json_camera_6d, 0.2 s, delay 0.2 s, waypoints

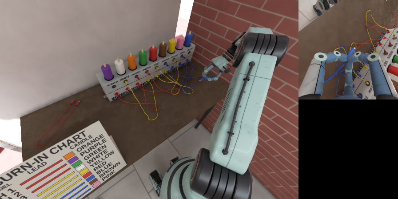R 344 -136 762, -55 63 55, -73 -68 5, 1, tips 0 -10 133, 5 2 130, -8 6 133. Base. Head -28 54. Camera 710, 0 -59 -81
{"arm": {"position": [0.344, -0.136, 0.762], "rotation": [-0.408, 0.371, -0.834, -0.728, -0.684, 0.052], "gripper": 0.001, "thumb": [0.000, -0.010, 0.133], "index": [0.005, 0.002, 0.130], "middle": [-0.008, 0.006, 0.133]}, "base": [0.000, 0.000, 0.000], "head": [-0.487, 0.940]}

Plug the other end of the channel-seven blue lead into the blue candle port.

{"arm": {"position": [0.354, -0.207, 0.801], "rotation": [-0.691, 0.254, -0.676, -0.405, -0.911, 0.072], "gripper": 0.007, "thumb": [0.000, 0.006, 0.120], "index": [-0.012, -0.007, 0.114], "middle": [0.014, -0.008, 0.113]}, "base": [0.000, 0.000, 0.000], "head": [-0.486, 0.940]}
